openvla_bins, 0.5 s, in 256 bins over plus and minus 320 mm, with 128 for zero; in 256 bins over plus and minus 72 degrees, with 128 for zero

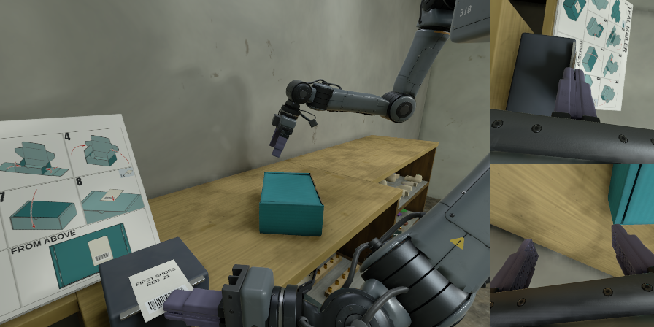R 108 -55 888, -33 87 36, -2 38 -93, 94. L -86 180 315, -96 4 27, -9 -98 -17, 0. Base. Camera 349, -1 -96 -28

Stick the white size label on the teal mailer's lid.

128 128 128 128 127 128 255 128 121 125 127 128 128 0 128 128 128
